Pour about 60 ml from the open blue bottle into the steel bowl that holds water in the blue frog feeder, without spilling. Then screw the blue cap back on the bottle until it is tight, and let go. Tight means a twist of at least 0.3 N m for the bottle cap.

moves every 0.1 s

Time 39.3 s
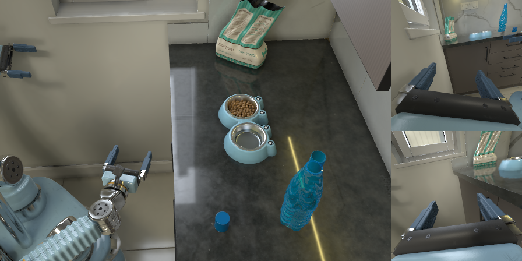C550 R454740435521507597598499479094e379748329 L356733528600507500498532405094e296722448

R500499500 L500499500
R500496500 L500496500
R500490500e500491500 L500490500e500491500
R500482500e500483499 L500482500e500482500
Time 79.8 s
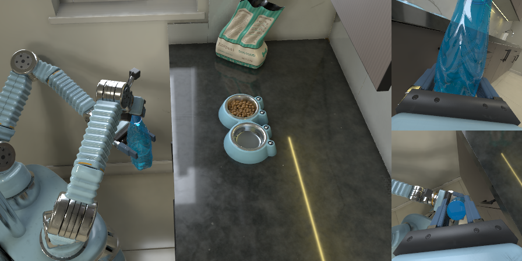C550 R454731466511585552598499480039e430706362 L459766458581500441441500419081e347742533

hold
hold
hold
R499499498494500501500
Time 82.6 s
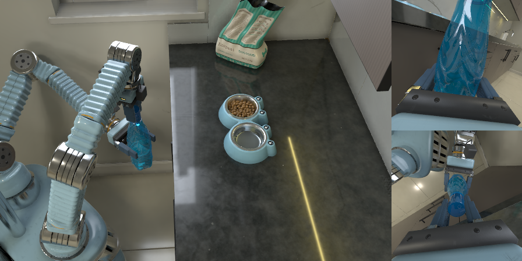C550 R453730462500600500531500595037e426698391 L459766458581500441441501419081e347742532

R500498500500502500500
R500499499500513500500
R499499499500527500500
R499498499500540499500
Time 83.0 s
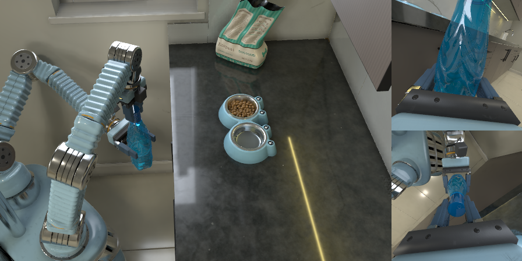C550 R453731462500600501555500584036e426698391 L459766458581500441441501419081e347742533

R499498500499549500500
R499499500499554500500
R499499499500554499500
R499499499500553499500
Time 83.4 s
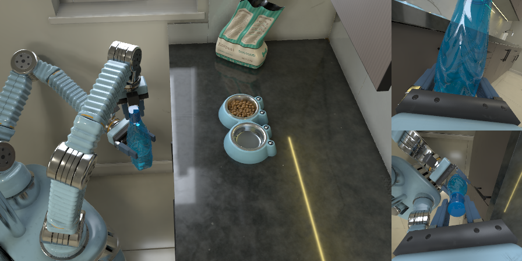C550 R453731462500600501598500522036e426698391 L459766458581500441441501419081e347742533

R500498499499554500500
R500499499499554500500
R499499499499555500500
R499499498499554500500
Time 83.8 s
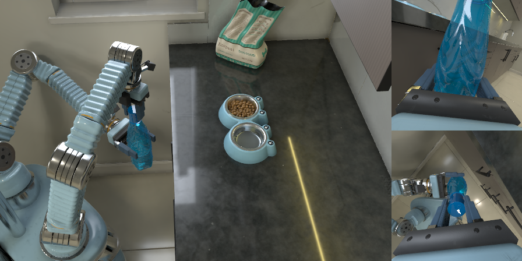C550 R453731463500600501584501446036e426698391 L459766458581500441441501419081e347742532

R499499499499555500500
R498499499499554500500
R498498499499554500500
R499499498499555500500
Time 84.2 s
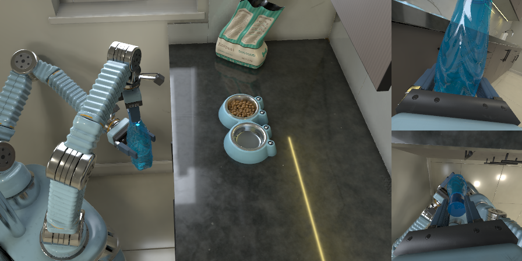C550 R453731463501600501521501402036e425698391 L459766458581500441441501419081e347742533

R499499498499554501500
R499499499499554501500
R498498499499552501500
R498499499499541501500
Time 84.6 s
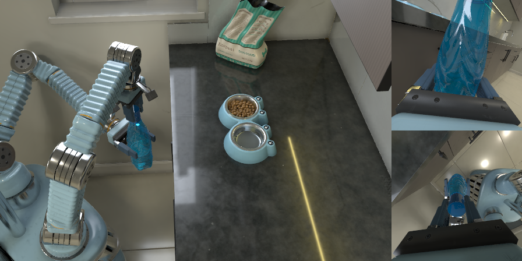C550 R453731462501600501448501415036e425698391 L459766458581500441441500419081e347742533

R498499499499527501500
R498499499499520501500
R498498499499518501500
R499498499499518501500
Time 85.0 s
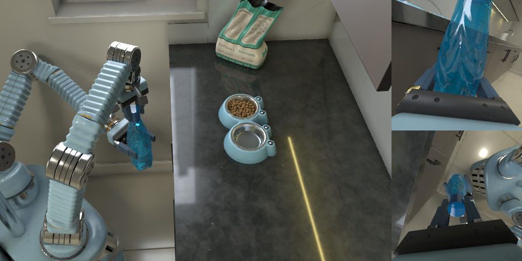C550 R453731462501600501425501434036e425698391 L459766458581500441441500419081e347742533

R499499499499518501500
R498499499499523501500
R498498499500527501500
R498498499500520501500
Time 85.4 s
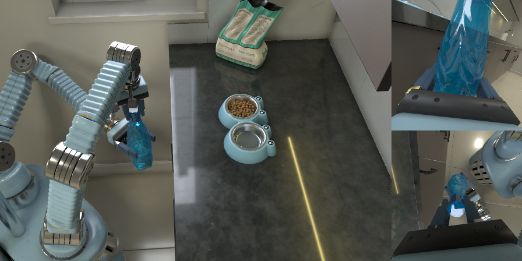C550 R453731462501600501409501459036e425698391 L459766458581500441441500419081e347742533

hold
hold
hold
R499499499499500501516
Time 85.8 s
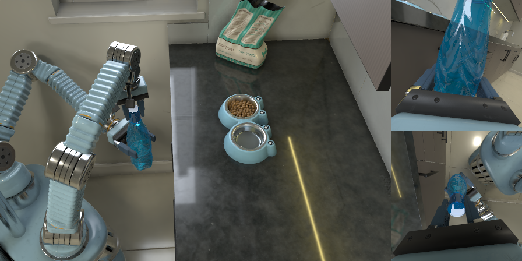C550 R453731462501600501406501466036e425698391 L459766458581500441441500419081e347742533

hold
hold
hold
R499498499500494501500
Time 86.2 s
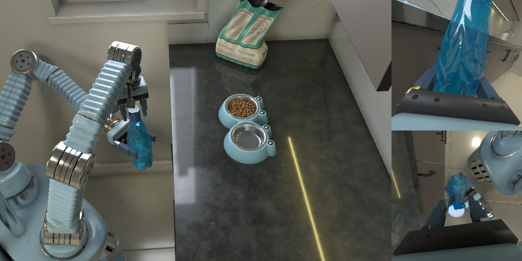C550 R453731462500600500406500465052e425698392 L459766458581500441441500419081e347742533

R499498500500481500500
R499498500500467500500
R499499500500455500500
R499499499501449500500
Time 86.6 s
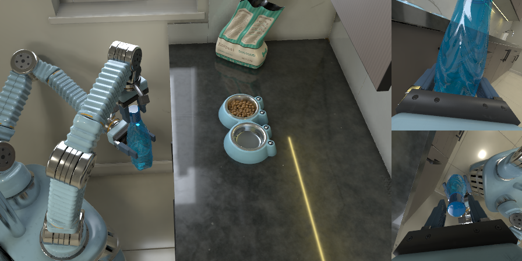C550 R453731462500600500436500423052e425698392 L459766458581500441441500419081e347742533

R499498499501448500500
R499498499500447500500
R499499500500447499500
R499499500500447499500
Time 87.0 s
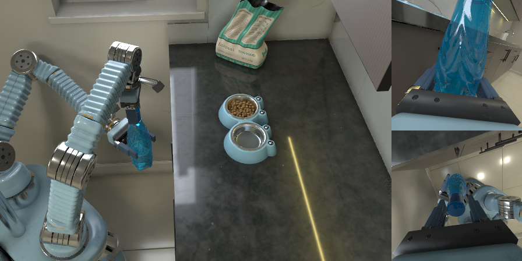C550 R453731462500600500508500400052e426698392 L459766458581500441441500419081e347742533

R499498499500447500500
R499498500500448500500
R499498500500447500500
R499499499500447500500
